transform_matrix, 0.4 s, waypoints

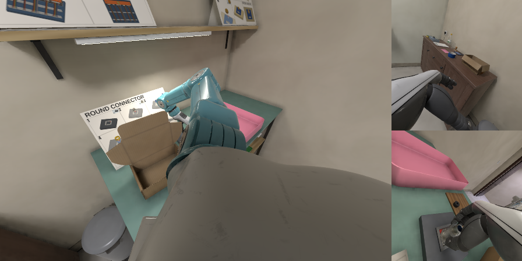R 184 -678 62, 0 0 -100, -98 22 0, 28, tips 15 25 125, 24 67 126, 6 68 126. L 415 194 145, 38 -77 -52, -86 -50 11, 96, tips 15 12 123, 21 -106 124, 4 -106 125. Base. Head -86 39. Camera 86 -85 563, 6 -77 -63, -100 -8 0
right matrix: -0.217 -0.976 -0.003 0.184 -0.976 0.217 0.002 -0.678 -0.002 0.003 -1.000 0.062; gripper: 0.028; thumb: 0.015 0.025 0.125; index: 0.024 0.067 0.126; middle: 0.006 0.068 0.126
left matrix: 0.345 -0.861 0.375 0.415 -0.408 -0.497 -0.766 0.194 0.845 0.111 -0.522 0.145; gripper: 0.096; thumb: 0.015 0.012 0.123; index: 0.021 -0.106 0.124; middle: 0.004 -0.106 0.125
base: 0.000 0.000 0.000
head: -1.493 0.687

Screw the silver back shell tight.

right matrix: -0.375 -0.927 -0.002 0.185 -0.927 0.375 0.003 -0.678 -0.002 0.003 -1.000 0.060; gripper: 0.010; thumb: 0.016 0.042 0.119; index: 0.023 0.058 0.123; middle: 0.006 0.058 0.122
left matrix: 0.345 -0.861 0.375 0.415 -0.408 -0.497 -0.766 0.194 0.845 0.111 -0.523 0.145
head: -1.489 0.687
